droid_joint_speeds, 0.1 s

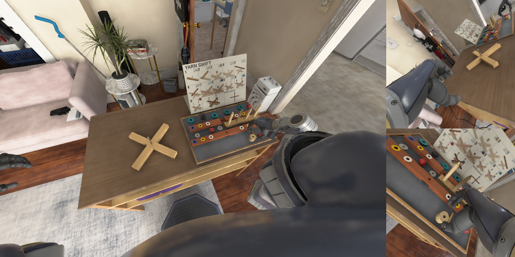R joints 91 17 -35 99 43 -94 -55, 341 -459 78, -1 1 -100, 99 17 0, 46, tips 15 17 124, 24 78 126, 6 77 125, -10 40 66, -22 39 59. L joints 97 64 -63 73 117 -94 -75, 381 471 245, 26 -31 -91, -58 70 -41, 56, tips 15 -11 125, 21 -82 126, 4 -82 125, -13 -83 122, -27 -84 109. Torso joints 673. Base. Head -19 56. Camera 99 -23 670, 53 -18 -83, -32 -95 0

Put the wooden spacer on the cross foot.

[0.01, 0.00, 0.00, 0.00, 0.01, 0.00, 0.00, 0.52, 0.000, 0.000, 0.000, 0.000, 0.000, 0.000, 0.000, 0.000, 0.000, 0.000, 0.000, 0.000, 0.000, 0.000, 0.000, 0.01, 0.00, 0.00, 0.01, 0.00, 0.00, 0.01, 0.41, 0.000, 0.000, 0.000, 0.000, 0.000, 0.000, 0.000, 0.000, 0.000, 0.000, 0.000, 0.000, 0.000, 0.000, 0.000, 0.000, 0.000, 0.000, 0.00, 0.00, 0.00]
